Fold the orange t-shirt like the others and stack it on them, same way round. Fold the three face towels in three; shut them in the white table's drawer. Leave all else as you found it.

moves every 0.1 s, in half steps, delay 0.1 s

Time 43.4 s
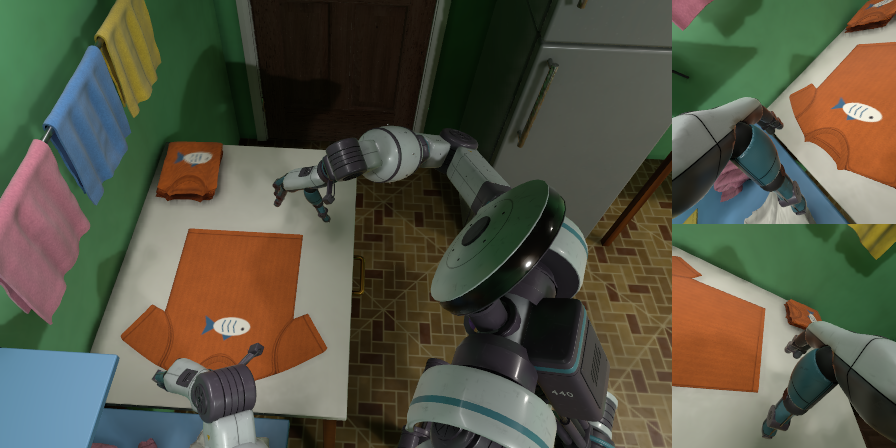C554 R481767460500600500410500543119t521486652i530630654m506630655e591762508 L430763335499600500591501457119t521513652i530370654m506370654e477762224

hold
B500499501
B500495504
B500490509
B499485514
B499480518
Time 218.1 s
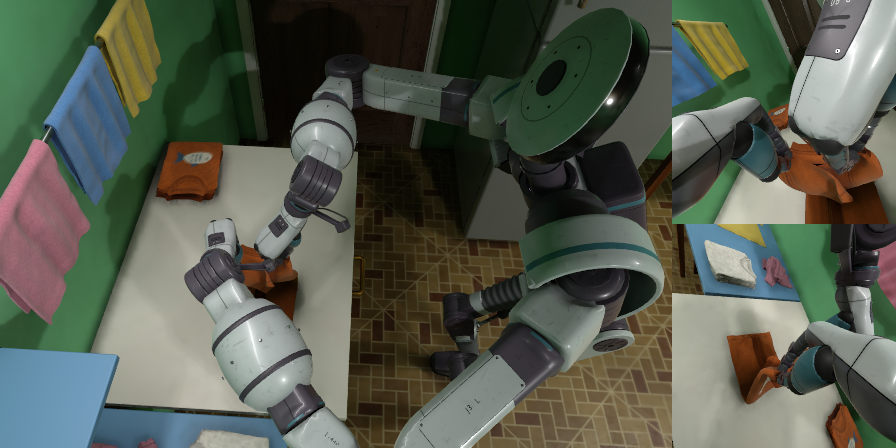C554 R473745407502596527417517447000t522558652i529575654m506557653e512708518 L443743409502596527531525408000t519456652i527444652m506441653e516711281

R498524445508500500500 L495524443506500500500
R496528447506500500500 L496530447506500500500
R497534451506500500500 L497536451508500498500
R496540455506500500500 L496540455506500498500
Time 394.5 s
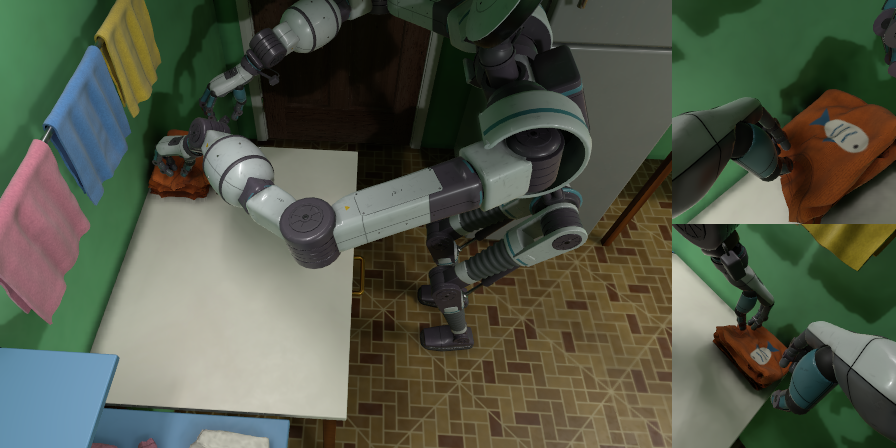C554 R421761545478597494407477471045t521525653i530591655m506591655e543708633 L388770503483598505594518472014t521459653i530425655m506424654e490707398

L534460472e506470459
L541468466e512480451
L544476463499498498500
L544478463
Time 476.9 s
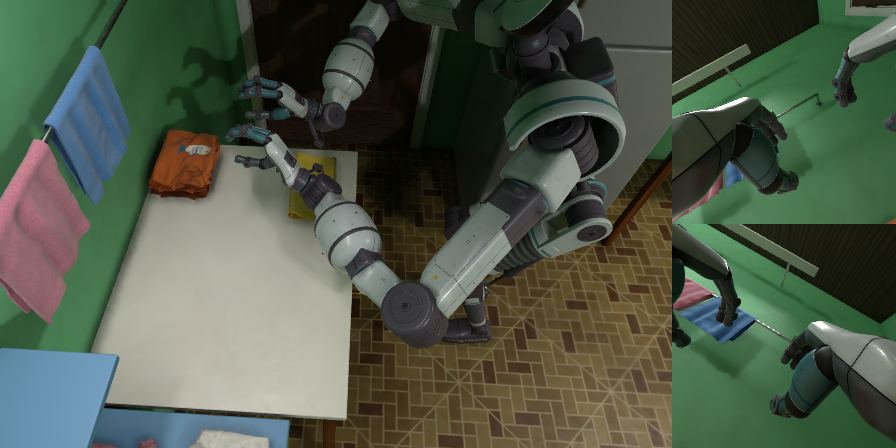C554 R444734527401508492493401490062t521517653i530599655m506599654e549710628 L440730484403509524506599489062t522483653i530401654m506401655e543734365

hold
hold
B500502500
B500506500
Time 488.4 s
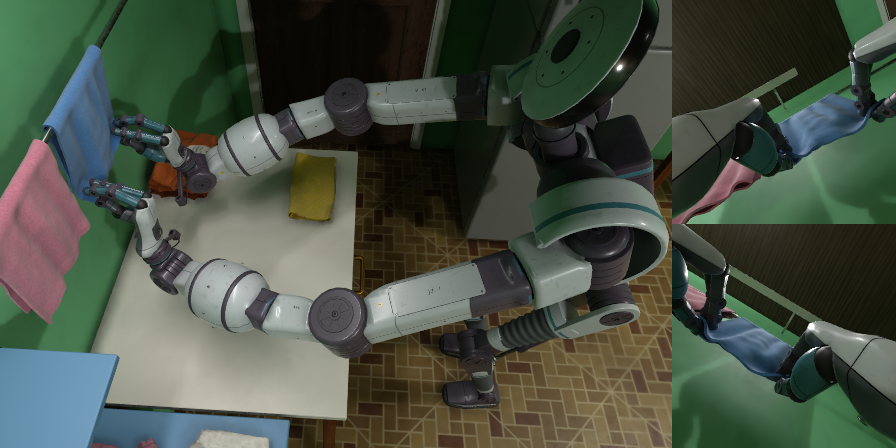C554 R379704466414450492550415485000t521544654i529565655m505564654e513716504 L378699422416450523448585494000t521456654i530434656m506437656e505724356

Lt504469488i499521491m501511494
hold
hold
Li496518492
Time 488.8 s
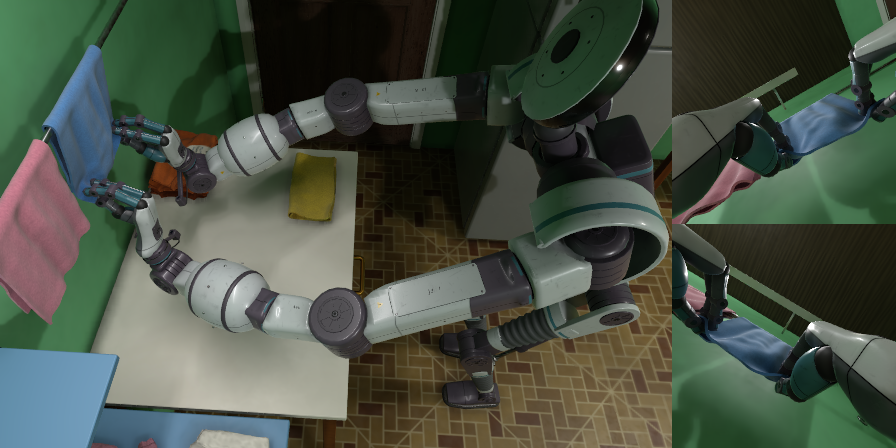C554 R379704466414450492550415485000t521544654i527565655m507564655e513716504 L378699422416450523448585494000t521453654i533437655m505438655e505724356

hold
hold
hold
hold
hold
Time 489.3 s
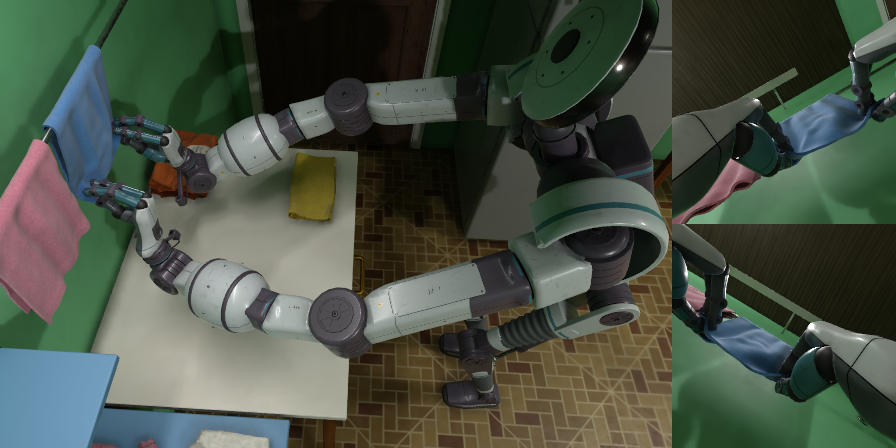C554 R379704466414450492550415485000t521544654i527565655m507564655e513716504 L378699422416450523448585494000t520453654i532437655m505438655e505724356

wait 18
L502500501
hold
L500500500
hold
hold
hold
hold
hold
hold
hold
hold
hold
hold
hold
hold
R510500499e504488522 L508500498
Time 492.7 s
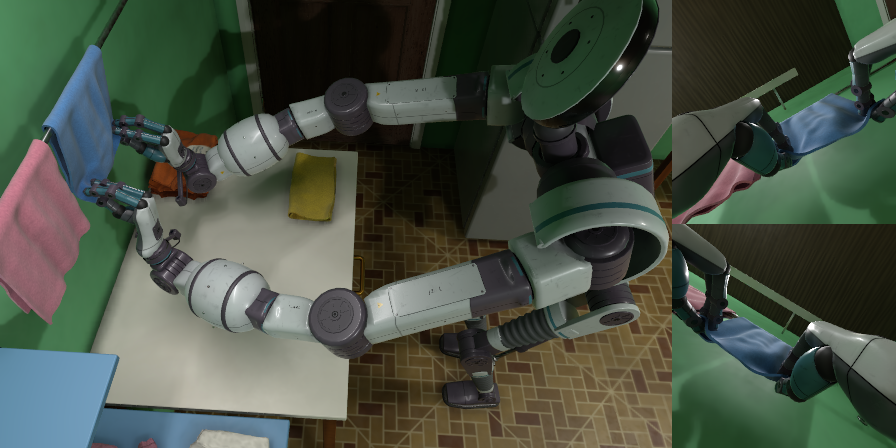C554 R379704466414450492550415485000t521544654i527565655m507564655e513716504 L378699422416450523448585494000t520453654i532437655m505438655e505724356

R525500500 L520502497
R537498500499500498500 L531502494499500498500
R549498497501498498500 L540498495
R558498499501498496500 L547498491499500498500
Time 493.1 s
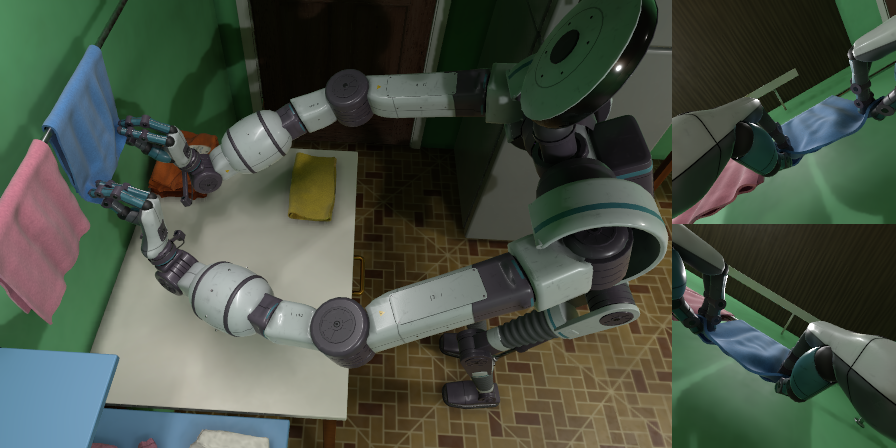C554 R385704466413451493549414486000t521544654i527565655m507564655e516712517 L382699421416451523449586494000t520453654i532437655m505438655e508726346

R562498498501498496500 L552500494501502496500e521502432
R563496496501498496500 L556500493500502494500
R562492494501498496500e528476567 L559494495498500494500
R562490494500498492500e528476565 L558492493498500492500
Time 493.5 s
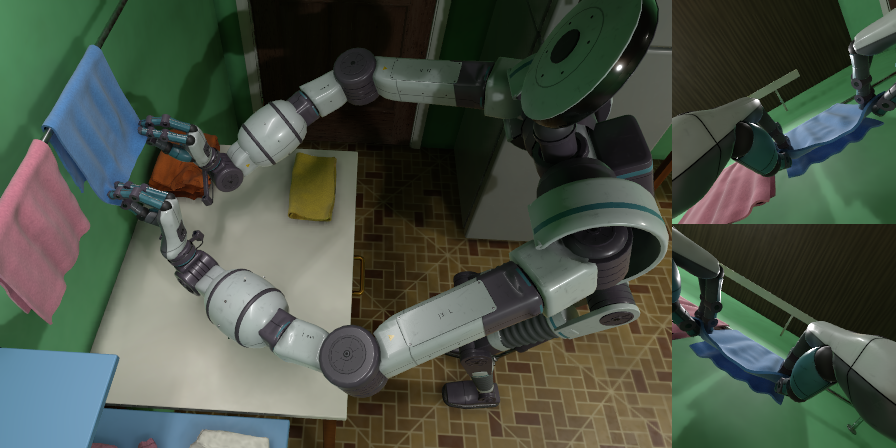C554 R396703465411454492547413486000t521544654i527565655m507564655e521710529 L392699420414454523452587494000t520453654i532437655m505438655e511726335

R561486494499498490500e531476562 L561486494498502492500
R561484494499500490500e532478560 L561482494499502490500
R559480495499500490500e531476554 L561478496499502488500
R559482495501498487500 L561480496499502488500
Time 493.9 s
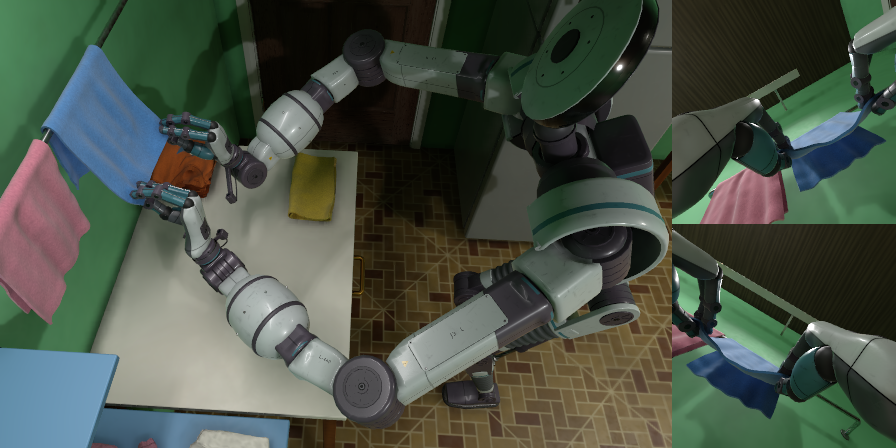C554 R409701464408460493540409486000t521544654i527565655m507564655e527705543 L404697419411460523458590493000t520453654i532437655m505438655e518726321

R559476495499498488500 L561476494499500488500
R559478495499498488500 L559478495499500488500
R559476495499498488500e532476543 L559476495499500488500e526488452
R559474495498500486500e532470543 L557472495499502488500
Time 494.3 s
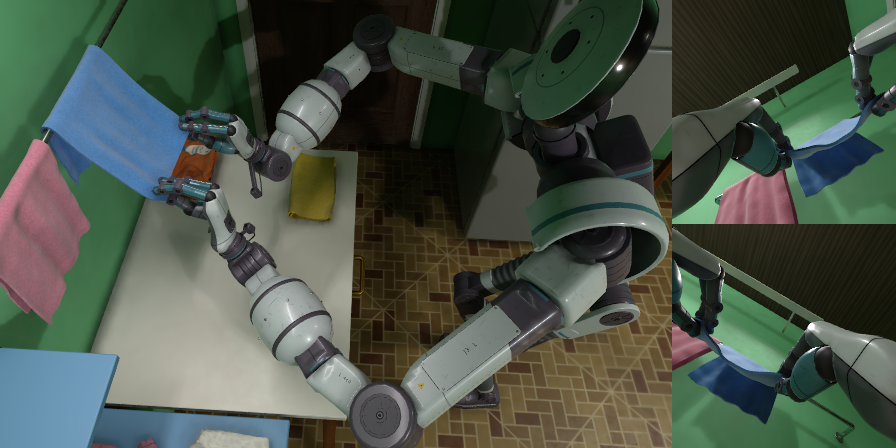C554 R422697463405469492531406487000t521544654i527565655m507564655e534701554 L417693418408470523467594493000t520453654i532437655m505439655e524726310

R559474495498500486500 L559470495498502486500
R556470493500500485500 L557470495498500486500
R557472495500498485500 L557470495498500486500
R557470495498498486500e532476533 L557470497498500486500e522480465
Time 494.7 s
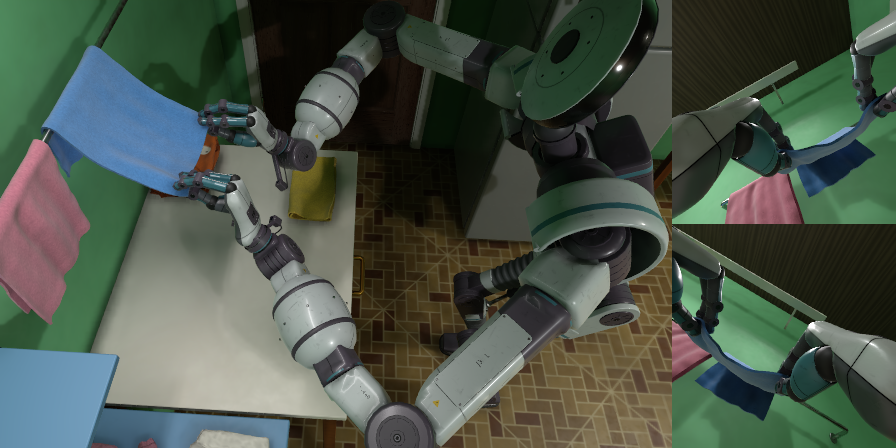C554 R434691462402480493521403488000t521544654i527565655m507563655e541696562 L429687417405479523477597492000t520453654i532437655m505439655e530723300

R557472495498500486500e529474530 L557470495498500486500e522476465
R556470493498500484500e528474528 L557470495498500484500e520476468
R558474493498500484500e530478527 L559472495500502484500e519476470
R559472495500500484500e530478525 L559474495500500484500e518476473
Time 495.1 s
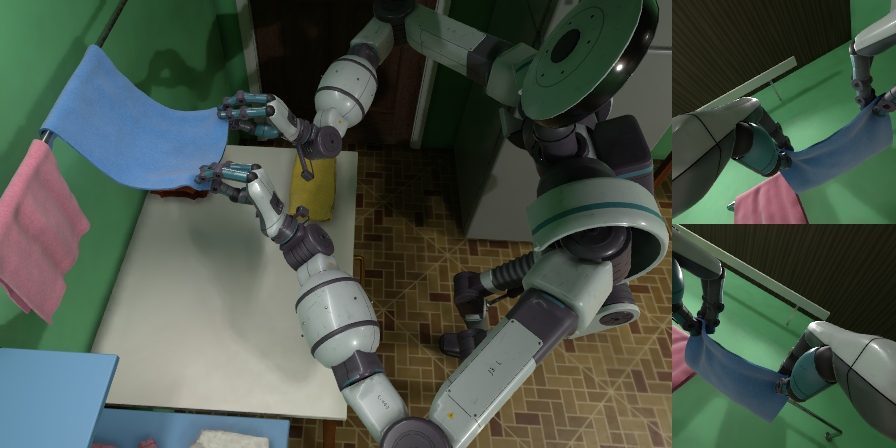C554 R447685461401492492509401489000t521544654i527565655m507563655e549690570 L443681416403492524490599490000t520453654i532437655m505439655e535717292

R559474495500500484500e529478523 L559474495498500484500e518474474
R559476497497500482500e528476521 L559474497497500482500e516472475
R559476495497500482500e526476520 L557472495499500482500e513470478
R555478496499500482500e523476517 L555476496499500482500e509470481
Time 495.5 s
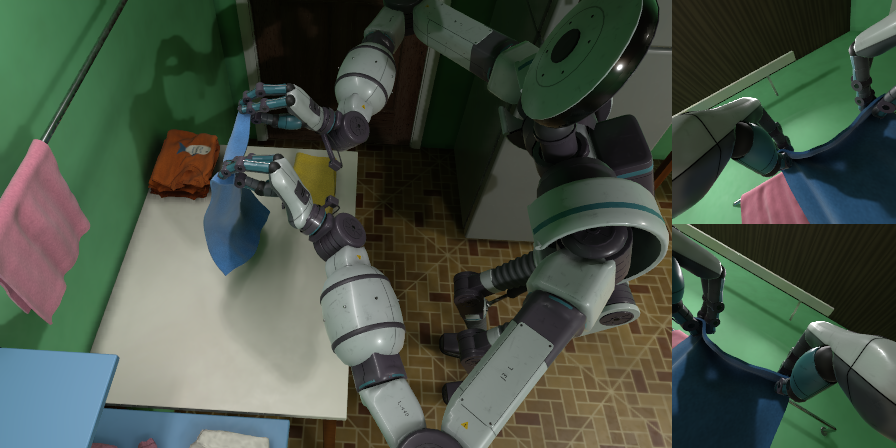C554 R459680460400505493496401490000t521544654i527565655m507563655e555685575 L455676415403504524502599489000t520453654i532437655m505439655e539711287

R550478495500500484500e521478515 L550478495498500484500
R540482495498500486500e516482512 L541484497498500486500
R528486497499500490500e510484506 L529486499499500488500
R514496498 L514494498
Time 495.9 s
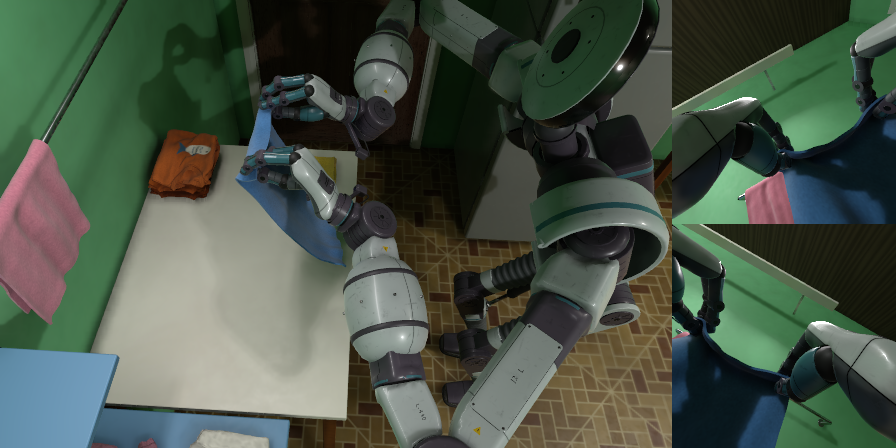C554 R469676459402516492485402491000t521543654i527565655m507563655e558681577 L465672414404515524513599489000t520453654i532437655m505439655e540706284

R504498499499500498500
R498500501
hold
hold
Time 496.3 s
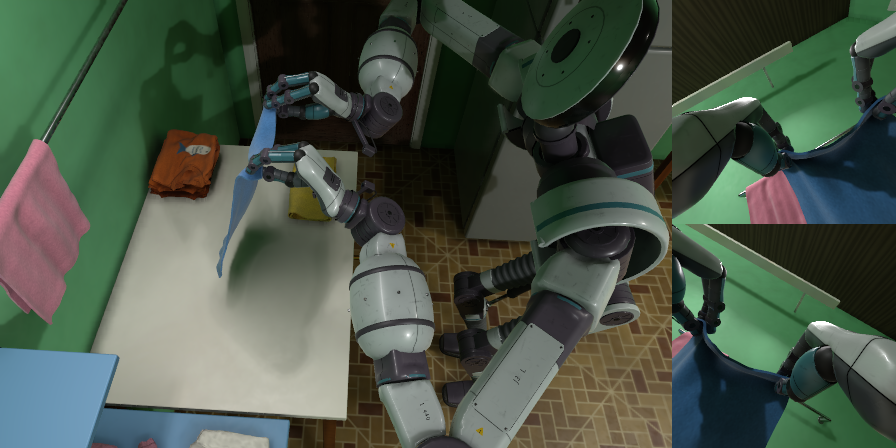C554 R470676459402517492484402491000t521543654i527565655m507563655e558681577 L466672414404517524515598489000t520453654i532437655m505439655e540706284

hold
hold
hold
hold
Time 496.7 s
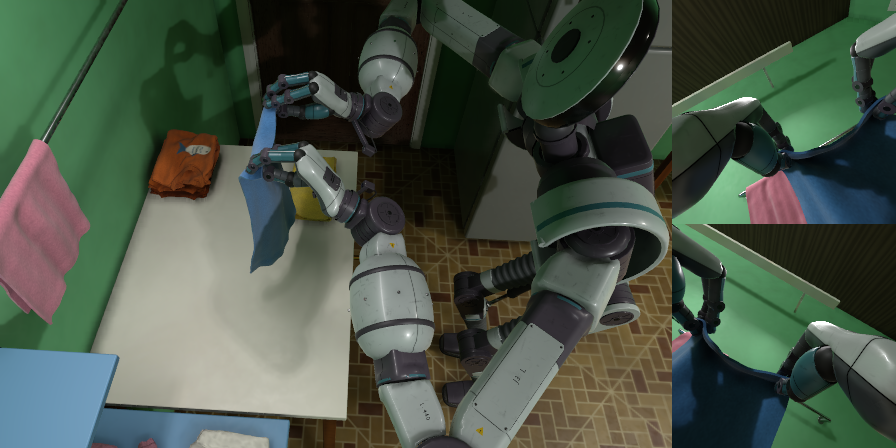C554 R470676459402517492484402491000t521543654i527565655m507563655e558681577 L466672414404517524515598489000t520453654i532437655m505439655e540706284

hold
hold
hold
hold
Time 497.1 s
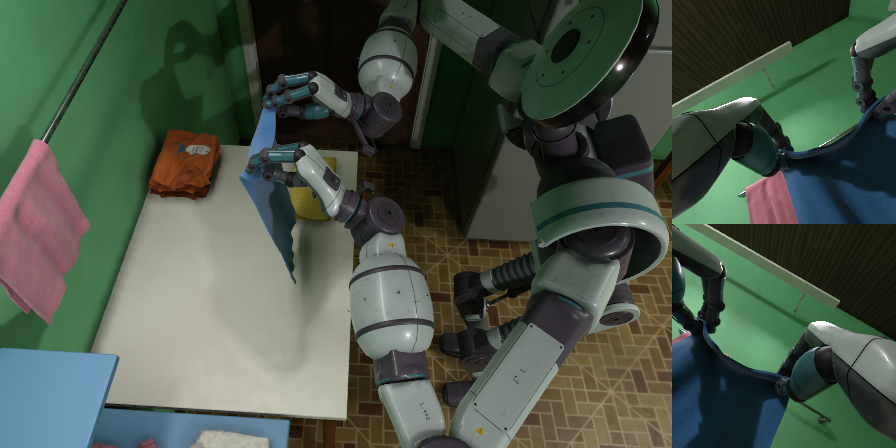C554 R470676459402517492484402491000t521543654i527565655m507563655e558681577 L466672414404517524515598489000t520453654i532437655m505439655e540706284

hold
hold
hold
hold
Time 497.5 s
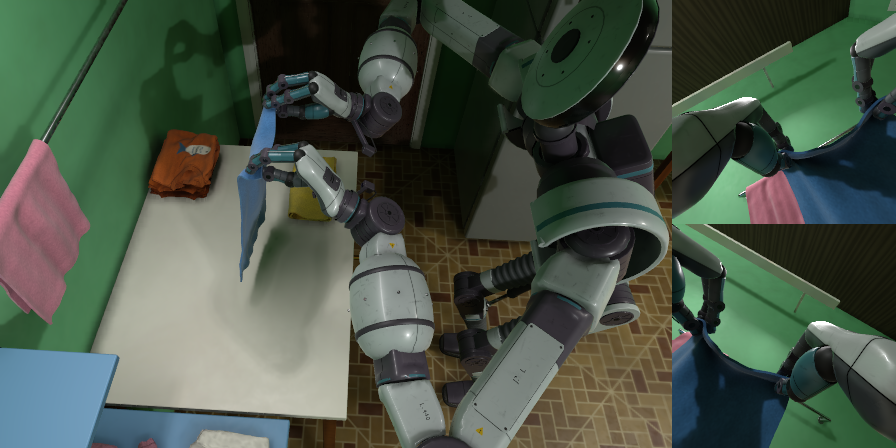C554 R470676459402517492484402491000t521543654i527565655m507563655e558681577 L466672414404517524515598489000t520453654i532437655m505439655e540706284

hold
hold
hold
hold
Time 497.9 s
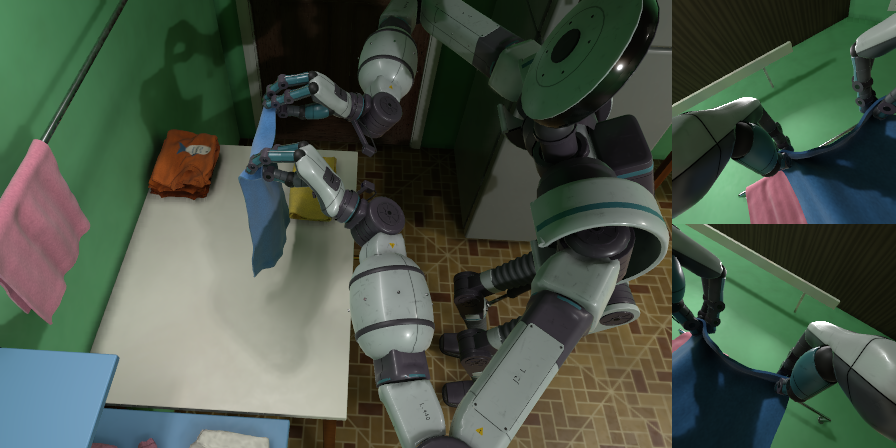C554 R470676459402517492484402491000t521543654i527565655m507563655e558681577 L466672414404517524515598489000t520453654i532437655m505439655e540706284

hold
hold
hold
hold
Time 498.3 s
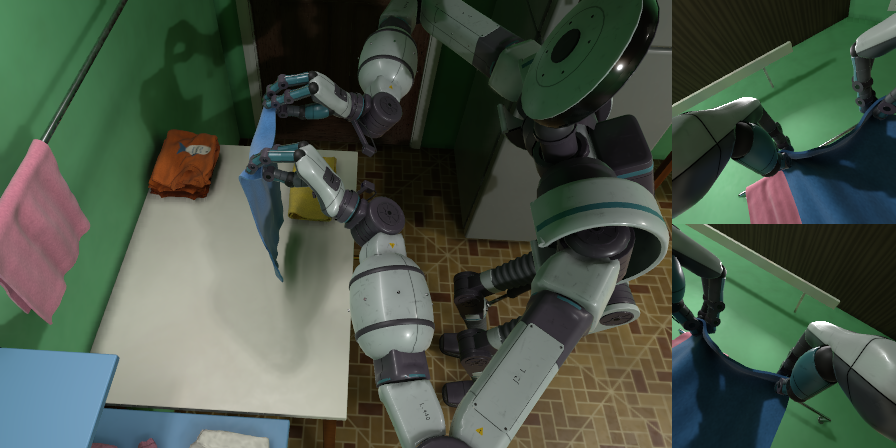C554 R470676459402517492484402491000t521543654i527565655m507563655e558681577 L466672414404517524515598489000t520453654i532437655m505439655e540706284

hold
hold
hold
hold
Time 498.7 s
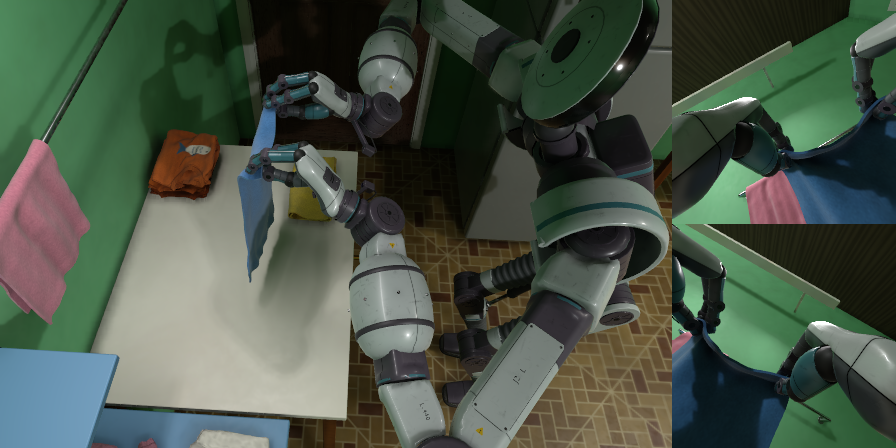C554 R470676459402517492484402491000t521543654i527565655m507563655e558681577 L466672414404517524515598489000t520453654i532437655m505439655e540706284

hold
hold
hold
hold
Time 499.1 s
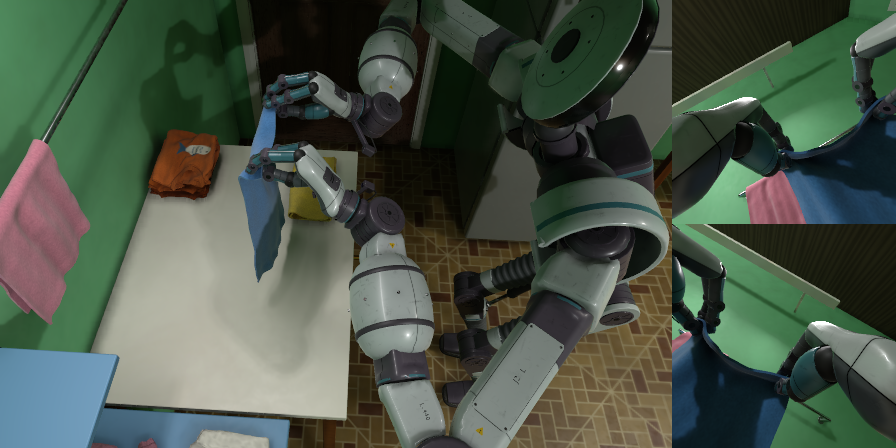C554 R470676459402517492484402491000t521543654i527564655m507563655e558681577 L466672414404517524515598489000t520453654i532437655m505439655e540706284

hold
hold
hold
hold
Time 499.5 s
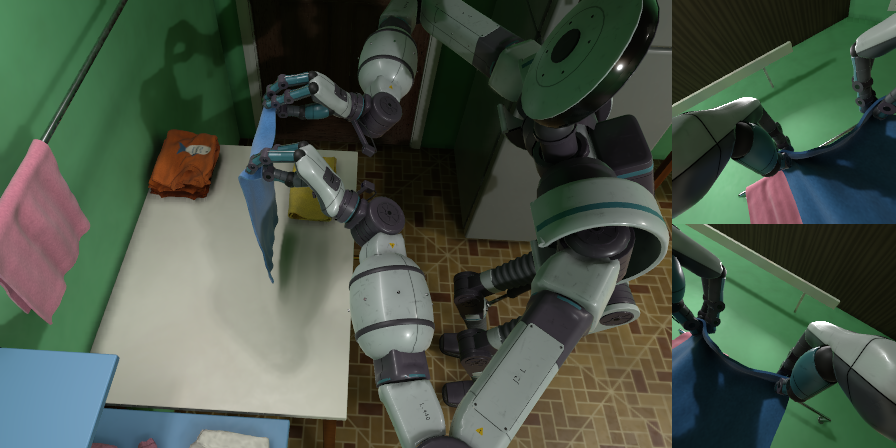C554 R470676459402517492484402491000t521543654i527564655m507563655e558681577 L466672414404517524515598489000t520453654i532437655m505439655e540706284

hold
hold
hold
hold
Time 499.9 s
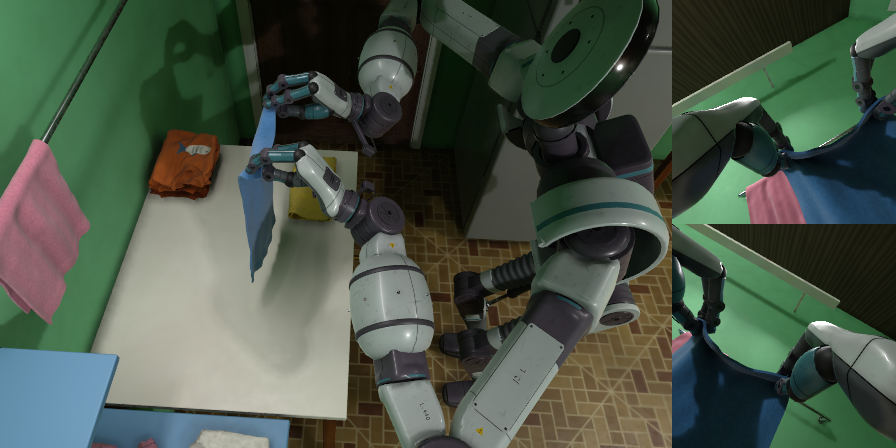C554 R470676459402517492484402491000t521543654i527564655m507563655e558681577 L466672414404517524515598489000t520453654i532437655m505439655e540706284

hold
hold
hold
hold
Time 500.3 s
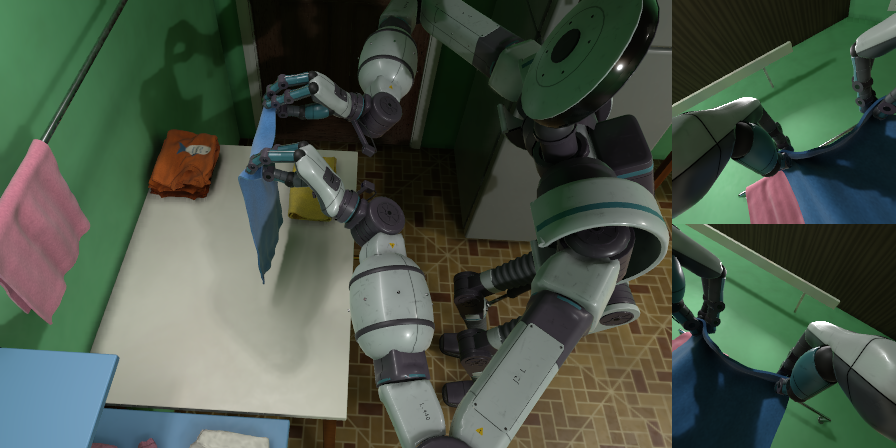C554 R470676459402517492484402491000t521543654i527564655m507563655e558681577 L466672414404517524515598489000t520453654i532437655m505439655e540706284

hold
hold
hold
hold
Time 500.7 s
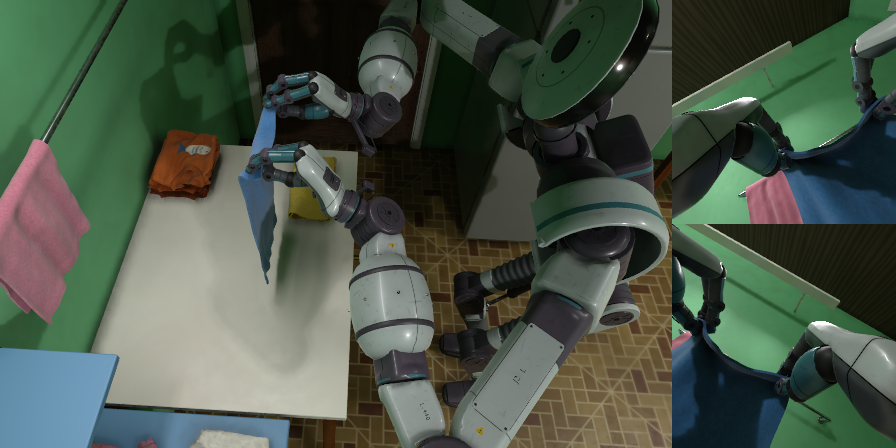C554 R470676459402517492484402491000t521543654i527564655m507563655e558681577 L466672414404517524515598489000t520453654i532437655m505439655e540706284

hold
hold
hold
hold
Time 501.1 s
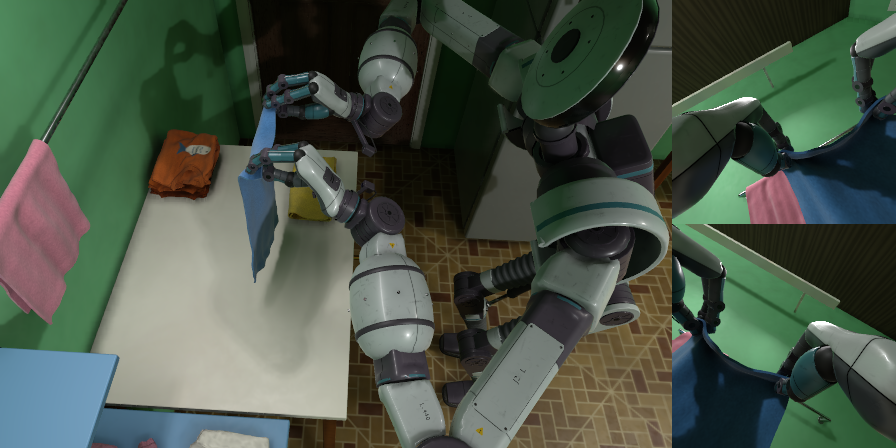C554 R470676459402517492484402491000t521543654i527565655m507563655e558681577 L466672414404517524515598489000t520453654i532437655m505439655e540706284

hold
hold
hold
hold
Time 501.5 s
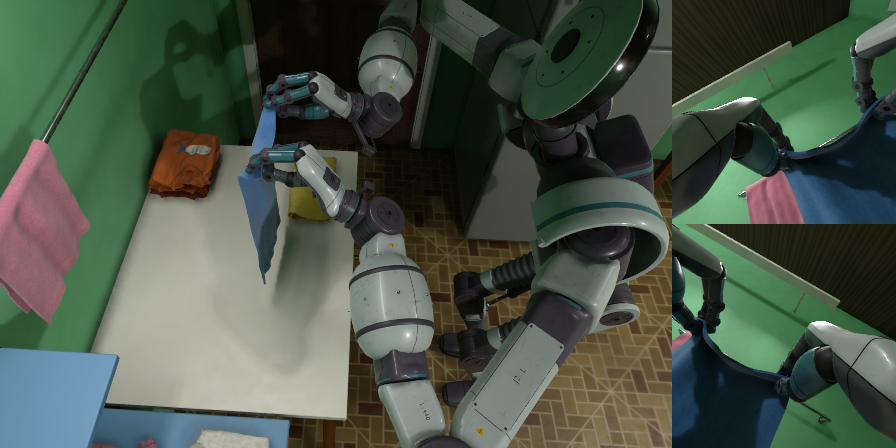C554 R470676459402517492484402491000t521543654i527564655m507563655e558681577 L466672414404517524515598489000t520453654i532437655m505439655e540706284

hold
hold
hold
R500500500499500498500 L498500501
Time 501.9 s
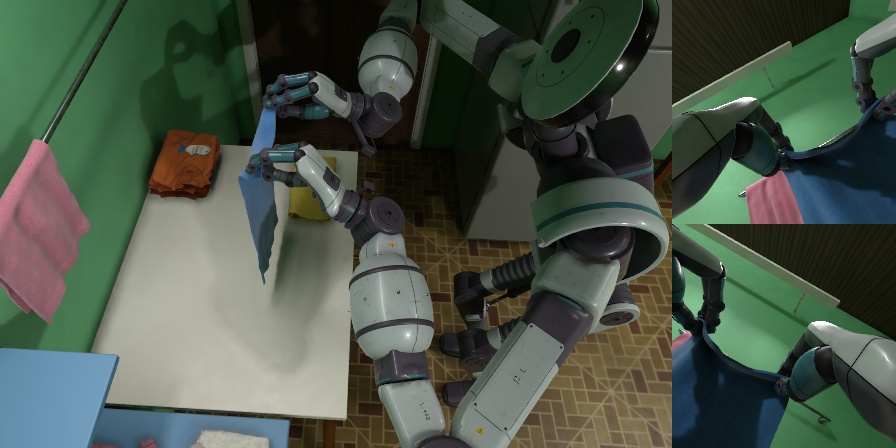C554 R470676459402517492484402491000t521543654i527564655m507563655e558681577 L466672414404517524515598489000t520453654i532437655m505439655e540706284

R492500500498500494500 L492500500499500496500
R483500498499500490500 L483500498499500490500
R470500498500500484500 L472500495499500482500
R462498498498500478500e491472490 L463500493498500478500
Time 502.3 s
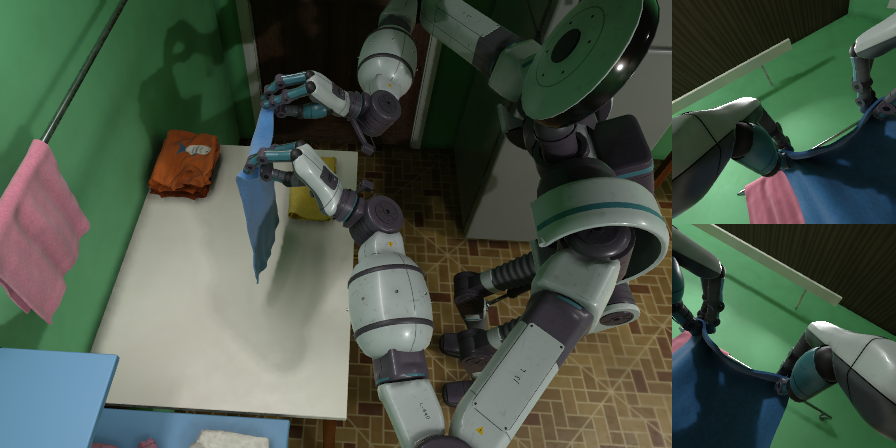C554 R468676459403522492479403491000t521543654i527564655m507563654e558679577 L463672414405522524519597488000t520453654i532437655m505439655e540704284

R456498497497500474500e492466492 L455500493497500474500
R451498496497500472500e489464489 L451500494497500472500
R450498499497500472500e489466489 L449498495497500472500
R448502499499500471500e488468487 L449504495497500472500e489484505
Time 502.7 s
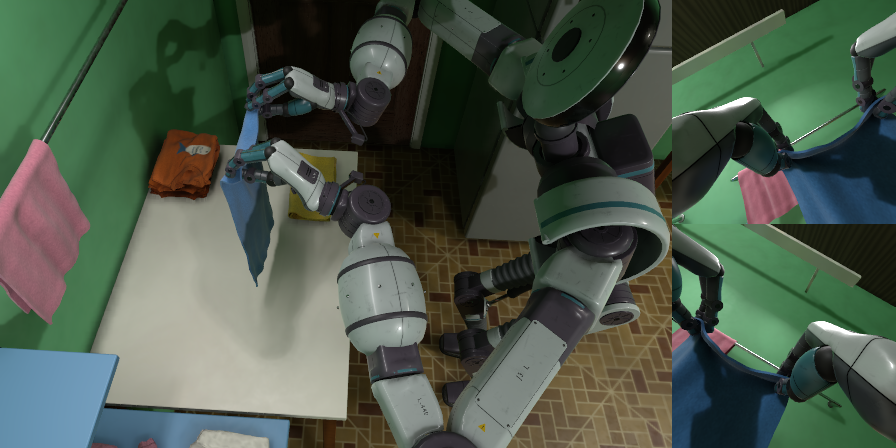C554 R460676458407537492464407493000t521543654i527564655m507563654e556674575 L455672413410537523534593487000t520453654i532437655m505439655e538699284

R448498499499500473500e488468487 L448498497499500473500e486466508
R449498501497500474500e488468485 L448498499500500475500e484460509
R449502503498500476500e488474485 L449502501498500476500
R449496503498500476500e487470483 L449500503498500476500
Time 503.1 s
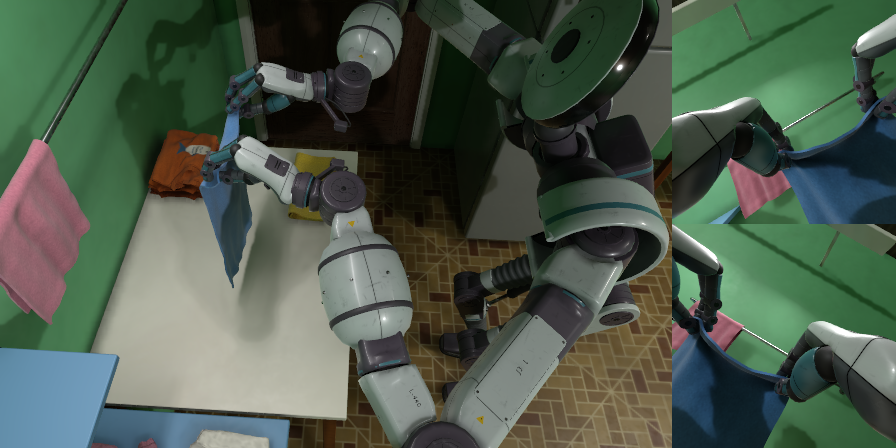C554 R449678458416554492446416494000t521543654i527564655m507563654e553668572 L444674412419554523552584486000t520453654i532437655m505439655e535692287

R449498503498500478500e488472485 L449500503498500478500
R448502506496500478500e487476483 L447504504498500478500
R447498504497500480500e485478481 L447498504499500480500
R448498506499500480500e485478481 L448498506499500480500
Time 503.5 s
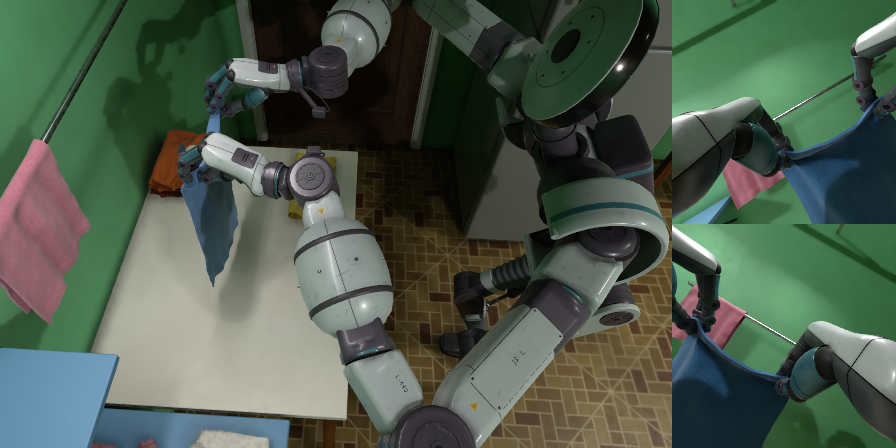C554 R437679459427568491432427496000t521543654i527564655m507563654e549661567 L432675413430568521566573484000t520453654i532438654m505438655e529685292

R448500506499500482500e484476479 L447500504499500482500
R448500506497500482500e481476474 L447502504499500482500
R448500506497500482500e481478474 L449502503497500482500
R447502504497500482500e481482476 L448502506498500484500t505470488
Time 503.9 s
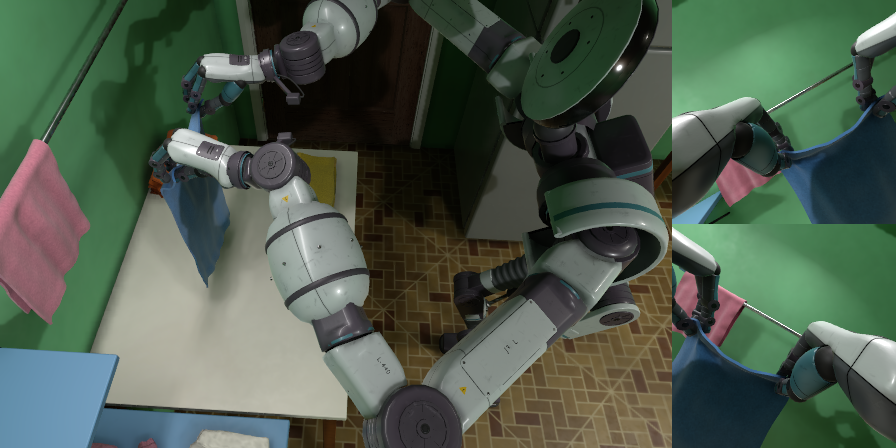C554 R426679460438577490422437497000t521543654i527564655m507562654e546657562 L422675413440577521576563484000t520453654i532438654m505438655e524681298

R448502506498500484500e481482474 L447502504500500485500
R447502504498500486500e478484471 L448504506500500485500
R448502506498500486500e477484469 L449504503498500484500
R449506503498500486500e477486469 L450506505498500486500
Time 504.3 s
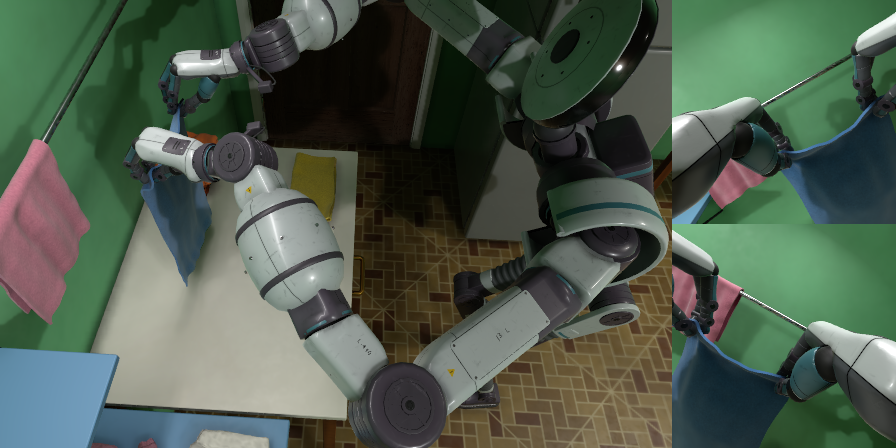C554 R417680461446583489416445497000t521543654i527564655m507562654e542654558 L412676414448583520582555483000t520453654i531438654m505438655e520678303

R452506507499500488500 L451508503499500488500
R456506506499500490500 L455508504499500490500
R466506503500500492500 L466506503500500492500
R476504502500500494500 L476504502498500494500
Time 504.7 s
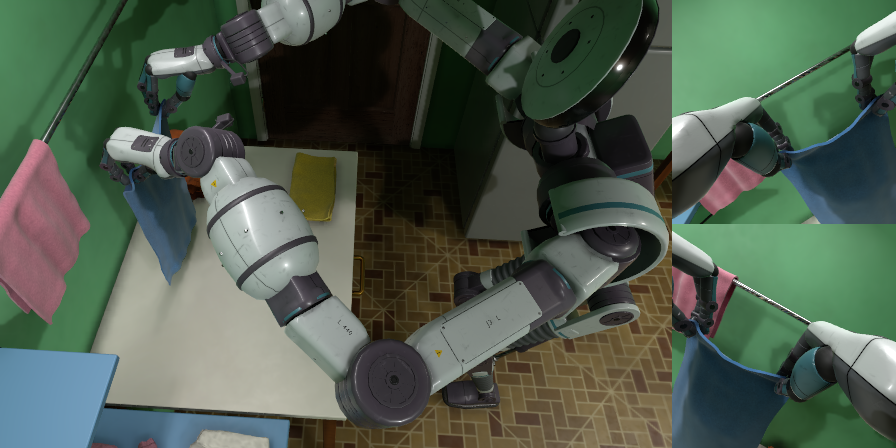C554 R407682462455588488411454497000t521543654i527564655m507562654e537652551 L402678415457588520587546482000t520453654i531438654m505438655e516676311

R488500501 L487500499
hold
L499498498
R500500500
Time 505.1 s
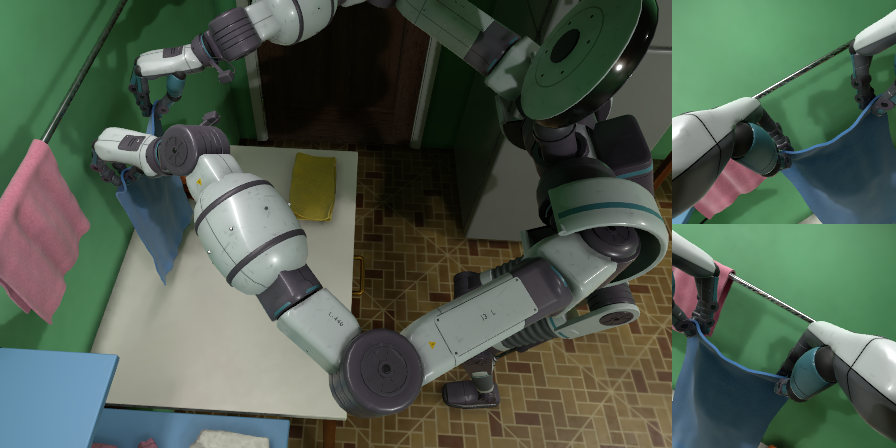C554 R404683462457590488410457497000t521543654i527564655m507562654e535652549 L399679415460589519588544482000t520453654i531438654m505438655e514675314

hold
hold
hold
hold
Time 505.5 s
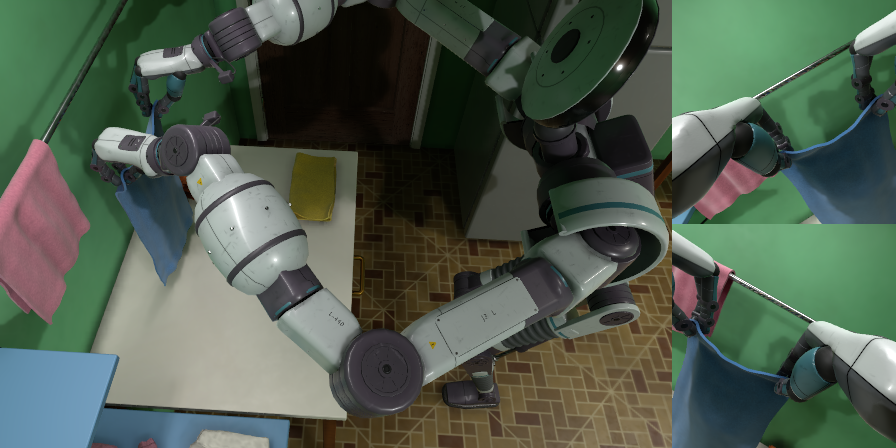C554 R403683462457590488410456497000t521543654i527564655m507562654e535652549 L399679415459589519588544482000t520453654i531438654m505438655e514676314

hold
hold
hold
hold
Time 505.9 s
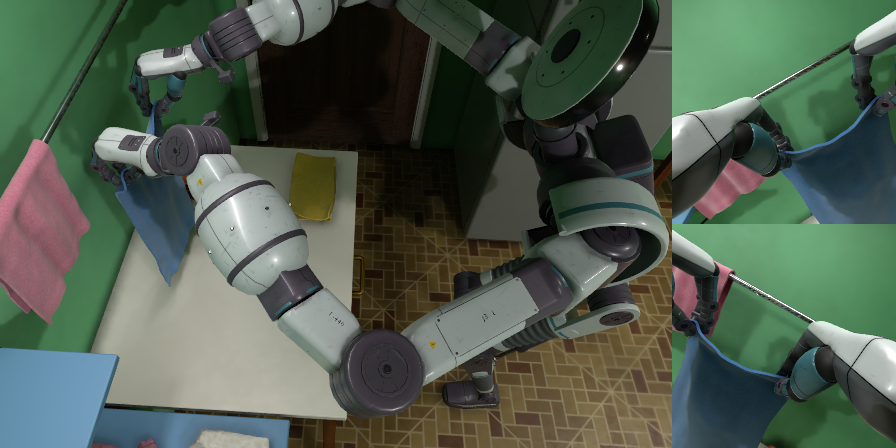C554 R403683462457590488410456497000t521543654i527564655m507562654e535652549 L399679415459589519588544482000t520453654i531438654m505438655e514676314

hold
hold
hold
hold
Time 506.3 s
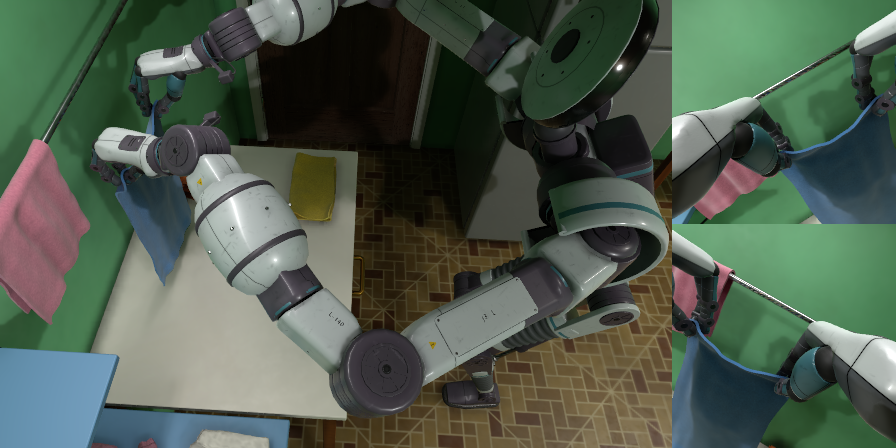C554 R403683462457590488410456497000t521543654i527564655m507562654e535652549 L399679415459589519588544482000t520453654i531438654m505438655e514676314

hold
hold
hold
hold
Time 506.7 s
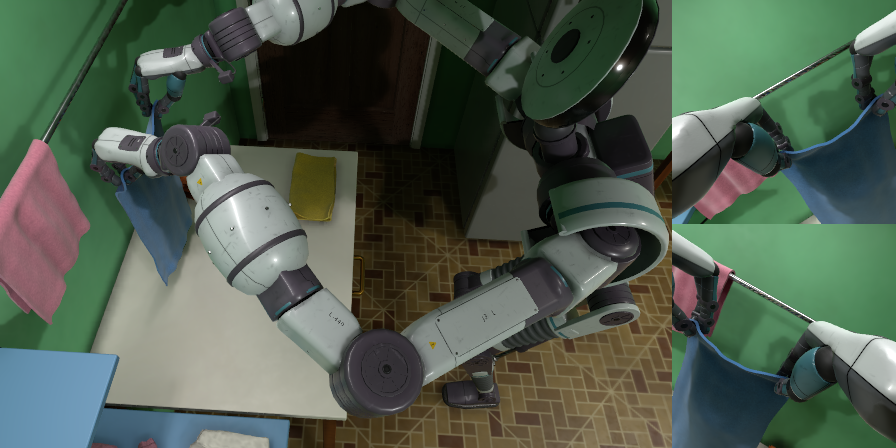C554 R403683462457590488410456497000t521543654i527564655m507562654e535652549 L399679415459589519588544482000t520453654i531438654m505438655e514676314

hold
hold
hold
hold
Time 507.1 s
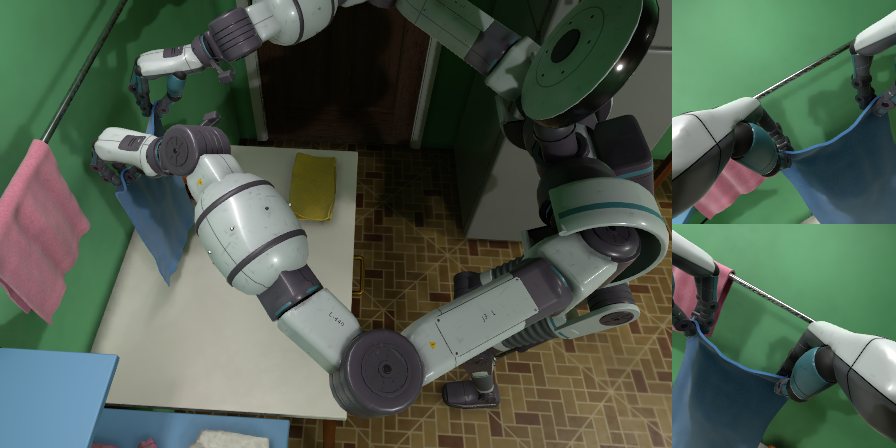C554 R403683462457590488410456497000t521543654i527564655m507562654e535652549 L399679415459589519588544482000t520453654i531438654m505438655e514676314

hold
hold
hold
hold
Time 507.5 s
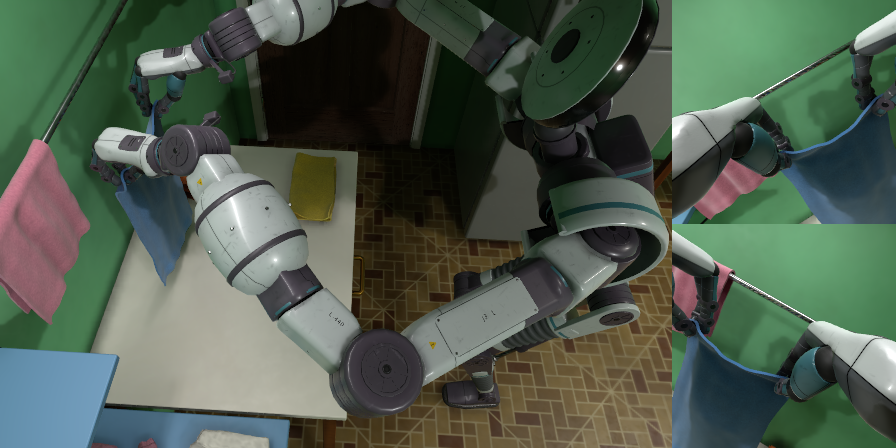C554 R403683462457590488410456497000t521543654i527564655m507562654e535652549 L399679415459589519588544482000t520453654i531438654m505438655e514676314

hold
hold
hold
hold
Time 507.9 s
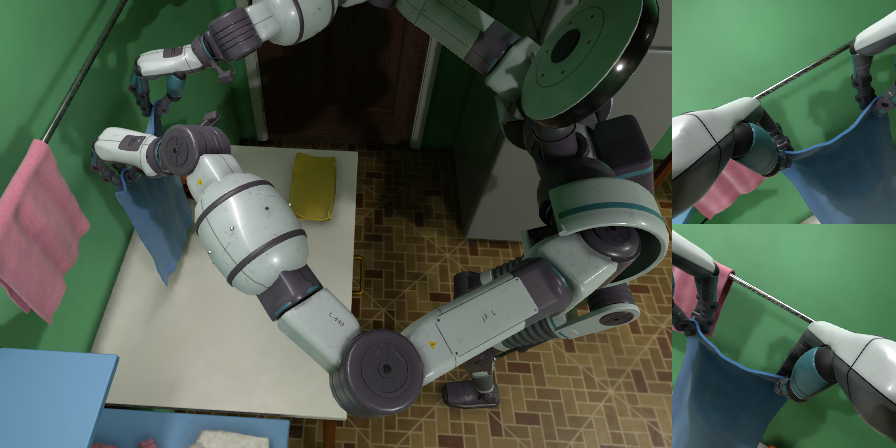C554 R403683462457590488410456497000t521543654i527564655m507562654e535652549 L399679415459589519588544482000t520453654i531438654m505438655e514676314

hold
hold
hold
R508506500 L508506500
R516512500499500498500 L516512500501498498500
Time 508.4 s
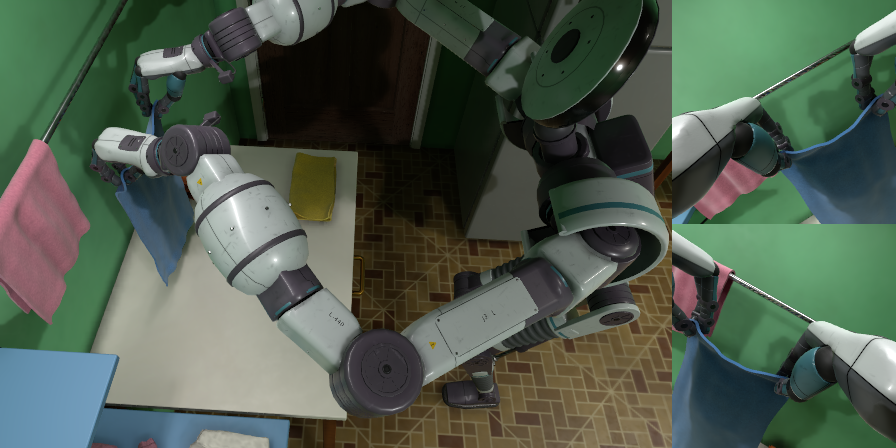C554 R403683462457590488410456497000t521543654i527564655m507562654e535652549 L399679415459589519588544482000t520453654i531438654m505438655e514676314

R527518499e512500515 L526518497
R534520495 L535520499
R540522495499500498500 L541522497499500498500
R543526497 L542522495e518504473
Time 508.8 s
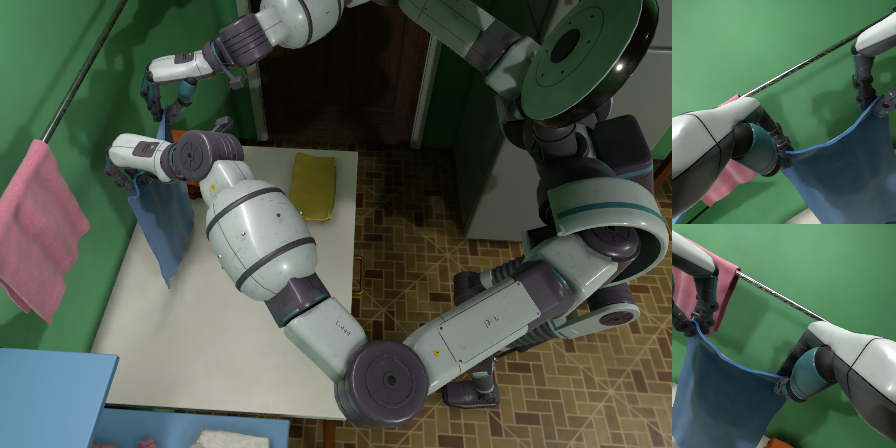C554 R409687461458590488410457497000t521543654i527564655m507562654e537652552 L405683415460590519588543483000t520453654i531438654m505438655e516678310

R543524497499500496500 L543522497499500496500
R545524496 L545522496
R545522496499500496500e518502520 L547522496499500496500
R546520494e517500518 L547520496
